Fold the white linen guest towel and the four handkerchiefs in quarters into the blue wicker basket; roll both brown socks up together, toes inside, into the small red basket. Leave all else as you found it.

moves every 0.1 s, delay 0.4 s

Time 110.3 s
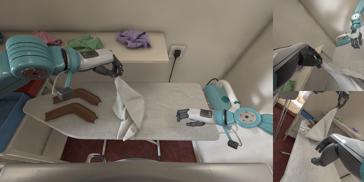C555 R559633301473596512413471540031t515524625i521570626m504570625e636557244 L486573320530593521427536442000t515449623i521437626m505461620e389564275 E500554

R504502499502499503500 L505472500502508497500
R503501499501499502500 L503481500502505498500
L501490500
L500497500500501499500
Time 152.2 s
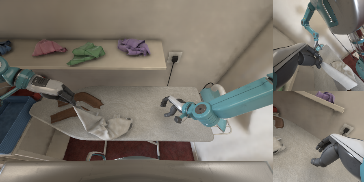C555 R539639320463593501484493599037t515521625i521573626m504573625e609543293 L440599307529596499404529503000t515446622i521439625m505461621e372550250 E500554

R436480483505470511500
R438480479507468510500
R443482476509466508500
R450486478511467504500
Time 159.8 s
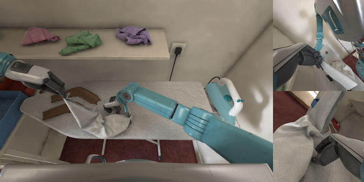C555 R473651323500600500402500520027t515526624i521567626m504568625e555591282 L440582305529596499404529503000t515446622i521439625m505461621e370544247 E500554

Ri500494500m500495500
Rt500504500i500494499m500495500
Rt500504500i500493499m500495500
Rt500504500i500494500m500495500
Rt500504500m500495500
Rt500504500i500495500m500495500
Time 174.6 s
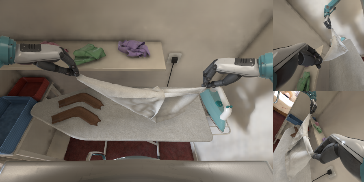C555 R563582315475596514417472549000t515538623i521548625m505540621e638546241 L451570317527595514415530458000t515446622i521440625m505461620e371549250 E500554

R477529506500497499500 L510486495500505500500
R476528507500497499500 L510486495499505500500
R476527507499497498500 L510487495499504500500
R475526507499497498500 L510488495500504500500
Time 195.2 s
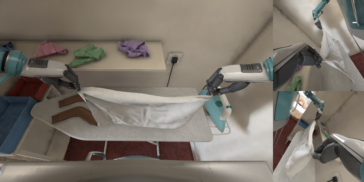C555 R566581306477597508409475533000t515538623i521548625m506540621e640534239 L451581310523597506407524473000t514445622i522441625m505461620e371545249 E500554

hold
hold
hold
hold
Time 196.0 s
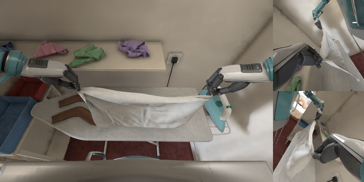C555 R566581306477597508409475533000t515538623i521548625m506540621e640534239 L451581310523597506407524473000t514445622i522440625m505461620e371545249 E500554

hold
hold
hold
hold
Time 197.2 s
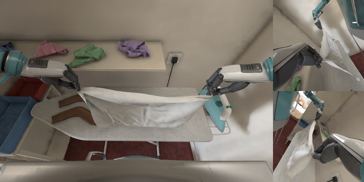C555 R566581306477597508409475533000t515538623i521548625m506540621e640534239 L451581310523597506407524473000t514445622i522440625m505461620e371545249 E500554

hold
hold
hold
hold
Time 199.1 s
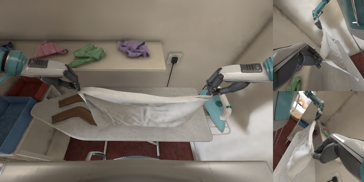C555 R566581306477597508409475533000t515538623i521548625m506540621e640534239 L451581310523597506407524473000t514445622i522440625m505461620e371545249 E500554

R503500500 L497500500
R503500500 L497500500
R502500500 L497500500
R502500500 L497500500
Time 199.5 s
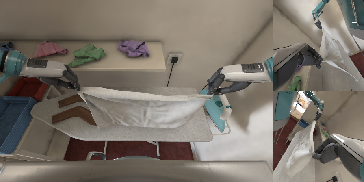C555 R566580306477597508409475533000t515538623i521548625m506540621e640534238 L450581310523597506407524473000t514445622i522440625m505461620e371544248 E500554

R503500500 L497500500
R503500500 L497500500
R503500500 L498500500
R502500500 L498500500
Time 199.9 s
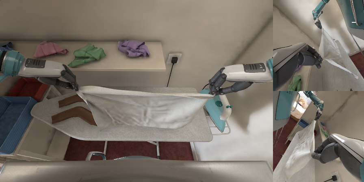C555 R568580307477597508409475533000t515538623i521549625m506540621e640533238 L449581310523597507407524473000t514445622i522440625m505461620e370544248 E500554

hold
Lt502500498i499506498m499493503
hold
Lt502499498i499507498
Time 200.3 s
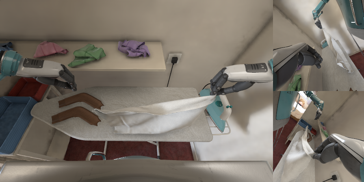C555 R569580307477597508409475533000t515538623i521549625m506540621e640532237 L448581310523597507407524473000t514445622i522441625m505460620e370543247 E500554

Lt504481488i498519492m500499500
Lt502488493i499514494m500497501
Lt501496497i500508497m499495503
Lt501505501i500502500m499493505
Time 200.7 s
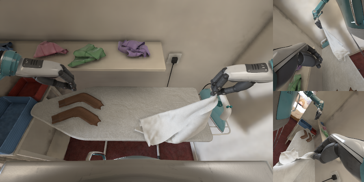C555 R569581307477597508409476533000t515538623i521549625m506540621e640532237 L447581310523597507407524473000t515446622i522440625m505460620e370543247 E500554

Lt500509502i500499501m498491506
Lt499509502
hold
Lm499496502
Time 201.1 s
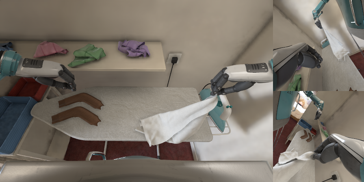C555 R569580307477597508409476533000t515538623i521549625m506540621e640532237 L447581310523597506407524473000t515445620i522442625m505459619e370543247 E500554

hold
hold
Li499501499m500499500
hold
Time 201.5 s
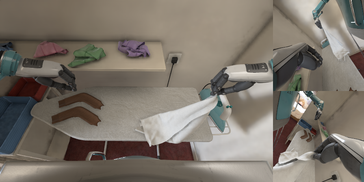C555 R569580307477597508409475533000t515538623i521549625m506540621e640532237 L447581310523597506407524473000t516452621i522440626m503453624e370543247 E500554

Lt498501501
Lm501500500
Li500501500
hold
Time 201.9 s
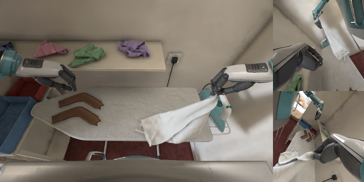C555 R569580307477597508409475533000t515538623i521549625m506540621e640532237 L447581310523597506407524473000t515453621i522441626m503452625e370543247 E500554

hold
hold
hold
hold
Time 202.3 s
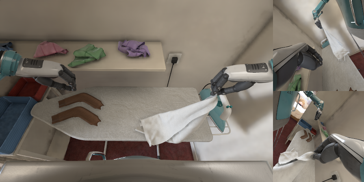C555 R569580307477597508409475533000t515538623i521549625m506540621e640532237 L447581310523597506407524473000t515453622i521441625m504452625e370543247 E500554

hold
Lm499500500
hold
hold
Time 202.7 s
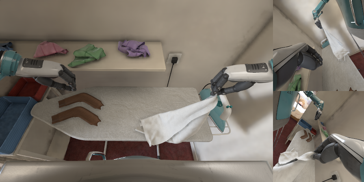C555 R569580307477597508409475533000t515538623i521549625m506540621e640532237 L447581310523597506407524473000t515453622i521441625m504452625e370543247 E500554

hold
hold
hold
Lm501500500
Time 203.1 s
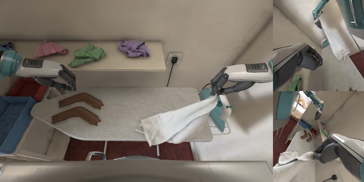C555 R569580307477597508409475533000t515538623i521549625m506540621e640532237 L447581310523597506407524473000t515453622i521441625m503452625e370543247 E500554

hold
hold
hold
hold
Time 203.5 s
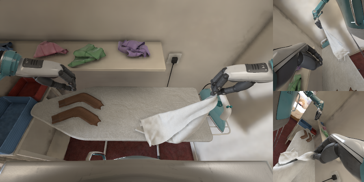C555 R569580307477597508409475533000t515538623i521549625m506540621e640532237 L447581310523597506407524473000t515453622i521441625m503452625e370543247 E500554

hold
hold
hold
hold
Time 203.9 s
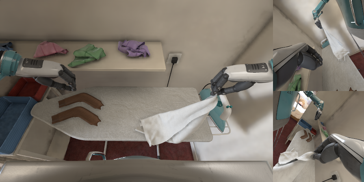C555 R569580307477597508409475533000t515538623i521549625m506540621e640532237 L447581310523597506407524473000t515453622i521441625m504452625e370543247 E500554

hold
hold
hold
hold
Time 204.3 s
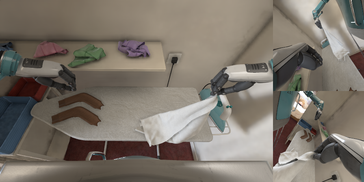C555 R569580307477597508409475533000t515538623i521549625m506540621e640532237 L447581310523597506407524473000t515453622i521441625m504452625e370543247 E500554

Lm499500500
Lt499502500
hold
hold
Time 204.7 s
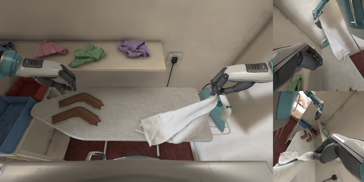C555 R569580307477597508409475533000t515538623i521549625m506540621e640532237 L447581310523597506407524473000t515453622i521441625m504452625e370543247 E500554

hold
Lt498501501m501500500
hold
hold
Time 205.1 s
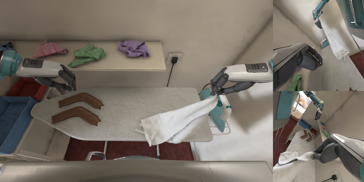C555 R569580307477597508409475533000t515538623i521549625m506540621e640532237 L447581310523597506407524473000t515453622i521441625m503452625e370543247 E500554

hold
hold
hold
hold
hold
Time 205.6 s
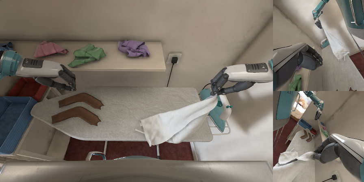C555 R569580307477597508409475533000t515538623i521549625m506540621e640532237 L447581310523597506407524473000t515453622i521441625m504452625e370543247 E500554

hold
hold
hold
hold
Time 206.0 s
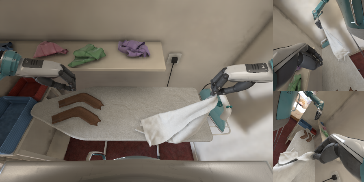C555 R569580307477597508409475533000t515538623i521549625m506540621e640532237 L447581310523597506407524473000t515453622i521441625m504452625e370543247 E500554

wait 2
R501501502 L503503499500499500500t499503500m499498500
R502502506 L507507499500498500500t498511501i500496500m499492501
R502503510500501500500 L511512499500498500500t498521502i500491500m499484501
R502504513501502500500 L515516499500497501500t498523501i500489500m500482501
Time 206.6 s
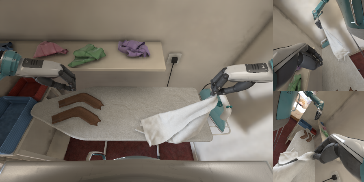C555 R569580307477597508409475533000t515538623i521549625m506540621e640532237 L447581310523597506407524473000t515453622i521441625m504452625e370543247 E500554

R503506515501502500500 L518520499499496501500t500516501
R503506517500502500500 L520521498499496501500t501507500m501492500e505512511
R503506518500503500500 L521522498499495502500e505512512
R503506518500503500500 L521522498500495502500
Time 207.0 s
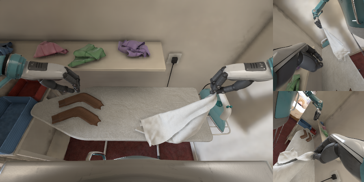C555 R570581308477597508409475534000t515538623i521549625m506540621e640534239 L449583310523597507407524471000t514459622i521440625m503447625e370544248 E500554

R504507518500503500500 L521523498500496501500
R504507518 L521523498499496501500t501499500
R503506518501502499500 L521523498499495502500t501499500
R503506518501503499500 L521522499500495502500t501499500
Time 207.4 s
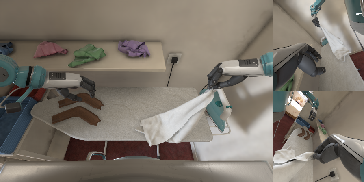C555 R571584315477597509410475536000t515538623i521549625m506540621e639541243 L457592309521598507409522466032t514477624i521430625m503431626e372550252 E500554

R503507518500503500500 L521522498500496501500t500500501
R503507518500503500500 L520523498500496501500
R503506518 L520523498499495502500
R503506518500502500500 L521522499499495502500
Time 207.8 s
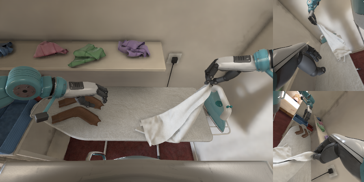C555 R572587324477597510412475540000t515538623i521549625m506540621e637548248 L468603308518598507411519458032t515477624i521430625m504430626e377559258 E500554

R503506518500503500500 L521522499500495501500
R503507518501503500500 L521523498500496501500
R503507518501503500500 L521523498500496502500
R504506518 L521523498499495502500
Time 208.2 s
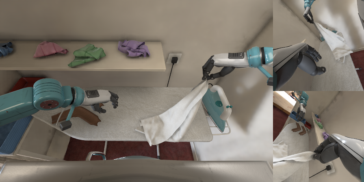C555 R574590332478597511413475543000t515538623i521549625m506540621e634553254 L476613308515599507414516452032t515477625i521430625m504430626e383570262 E500554

R504506518500502499500 L521523498499495501500
R503507518500503499500 L520522498500496501500
R502506516500503500500 L518520498500496502500
R502505514501502500500 L516517498500496501500
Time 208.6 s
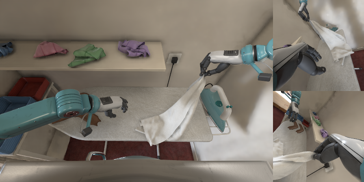C555 R575592339478597512415475546000t515538623i521549625m506540621e631558259 L484622307513599507416515447032t515477625i521430625m504430626e392581264 E500554

R502503511501502500500 L512513499500497501500
R502502507e498499504 L508509500
Re500497502 L504505500
R500500501
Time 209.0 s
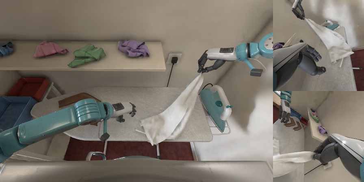C555 R577596348479597512417476550000t515538623i521549625m506540621e628561264 L494632306510599507420512441032t515477625i521430625m504430626e402590263 E500554

hold
hold
hold
hold
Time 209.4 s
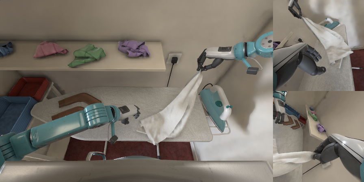C555 R577597351479597513417475551000t515538623i521549625m506540621e626561266 L498637306508599507422511438032t515477625i521430625m504430626e407594262 E500554

hold
hold
hold
hold
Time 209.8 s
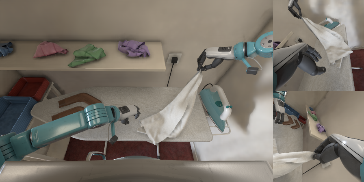C555 R577597351479597514417475551000t515538623i521549625m506540621e627561266 L498637306508599507422511439032t515477625i521430625m504430626e407594262 E500554

hold
hold
hold
hold
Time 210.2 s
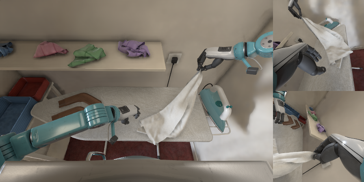C555 R577597351479597514417475551000t515538623i521549625m506540621e627561266 L498637306508599507422511439032t515477625i521430625m504430626e407594262 E500554

hold
hold
hold
hold
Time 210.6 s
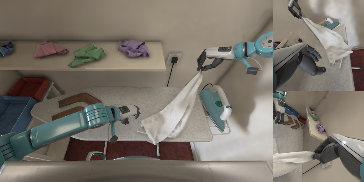C555 R577597351479597514417475551000t515538623i521549625m506540621e627561266 L498637306508599507422511439032t515477625i521430625m504430626e407594262 E500554

R500499503500501500500
R500499506500502500500
R501498511500503501500
R502497514500504501500
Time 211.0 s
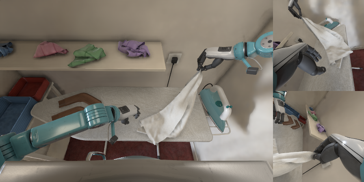C555 R577597351479597514417475551000t515538623i521549625m506540621e627561266 L498637306508599507422511439032t515477625i521430625m504430626e407594262 E500554

R502497517501505501500
R501497519501505501500
R502496520501505501500
R502496520501506501500
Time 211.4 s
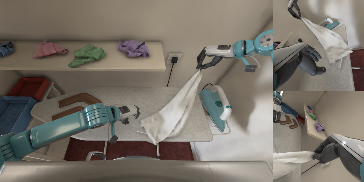C555 R578596355479597514420474554000t515538623i521549625m506540621e625561268 L498637306508599507422511439032t515477625i521430625m504430626e407594262 E500554

R501497518501505501500
R501497515501504501500
R501497511501504501500
R501498508
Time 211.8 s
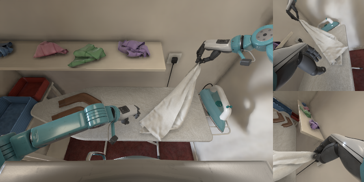C555 R578594363478596517424473559000t515538623i521549625m506540621e622562273 L498637306508599507422511439032t515477625i521430625m504430626e407594262 E500554

R501499504
hold
R500500500
hold
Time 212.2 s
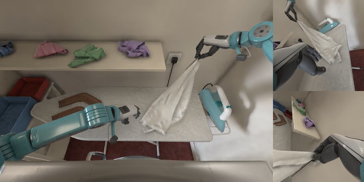C555 R579593369478596519428471563000t515538623i521549625m506540621e619562277 L498637306508599507422511439032t515477625i521430625m504430626e407594262 E500554

hold
hold
hold
hold
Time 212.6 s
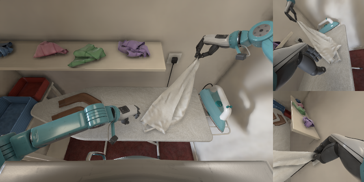C555 R579593370478596519428471563000t515538623i521549625m506540621e619562277 L498637306508599507422511439032t515477625i521430625m504430626e407594262 E500554

hold
hold
hold
hold
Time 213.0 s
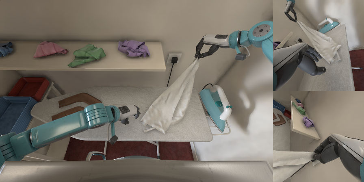C555 R579593370478596519428471563000t515538623i521549625m506540621e619562277 L498637306508599507422511439032t515477625i521430625m504430626e407594262 E500554

hold
hold
hold
L505501499500501500500t500499500m500501500
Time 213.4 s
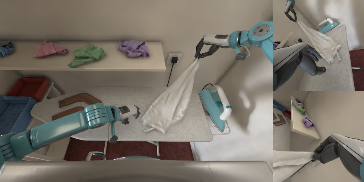C555 R579593370478596519428471563000t515538623i521549625m506540621e619562277 L498637306508599507422511439032t515477625i521430625m504430626e407594262 E500554

L510502499499503501500
L515503500499505501500
L519505500499506501500
L523507499500507502500
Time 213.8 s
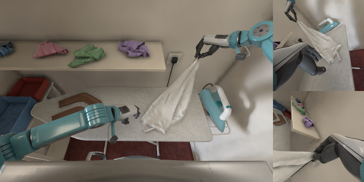C555 R579593370478596519428471563000t515538623i521549625m506540621e619562277 L498637306508599507422511439032t515477625i521430625m504430626e407594262 E500554

L526509498500509502500
L526510499499509502500
L525511499499509502500
L524512499499509501500
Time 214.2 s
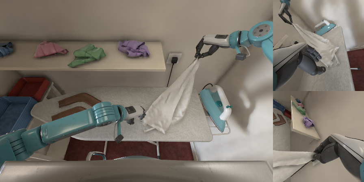C555 R579593370478596519428471563000t515538623i521549625m506540621e619562277 L505639306507600505417509445031t515476625i521430625m504431626e412595266 E500554

L523513499499509501500
L523514499499509502500
L522514500499509502500
L521515499499509501500
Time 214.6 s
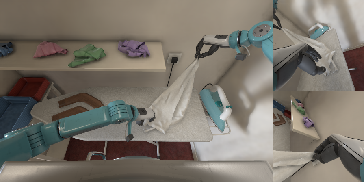C555 R579593370478596519428471563000t515538623i521549625m506540621e619562277 L517644305504600503410505457031t515476625i521430625m504431626e422596271 E500554

L520515500500509501500
L519516499499509502500
L519516499499508502500
L518518499500505500500
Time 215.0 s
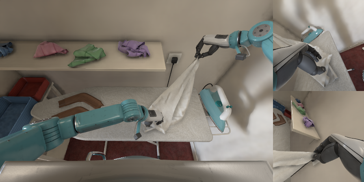C555 R579593370478596519428471563000t515538623i521549625m506540621e619562277 L526650305502600501405502469030t515476625i521430625m504431626e432595276 E500554

L516519499
L514519499500500500500
L512517500
L508513500e513498501
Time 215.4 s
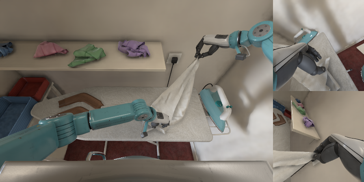C555 R579593370478596519428471563000t515538623i521549625m506540621e619562277 L535657304500600500402500481030t515476625i521430625m504431626e443594279 E500554

L505509500e508497503
L503504500e504498502
hold
L500500500
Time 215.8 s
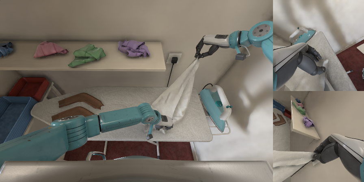C555 R579593370478596519428471563000t515538623i521549625m506540621e619562277 L540665304500600500402500482030t515476625i521430625m504431626e452595278 E500554

hold
hold
L499505501
L499509501
